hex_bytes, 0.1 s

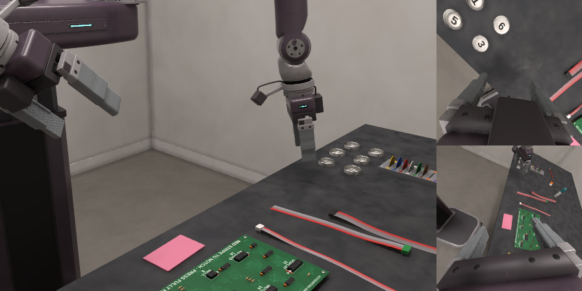R -176 173 572, 54 68 49, 84 -42 -33, 94. L 196 351 936, 18 98 -2, -2 -2 -100, 94. Camera 423, 1 35 94, 100 -2 0

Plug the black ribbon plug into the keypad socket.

8027FA7FB8008008000008D99F786475F90E9BB000
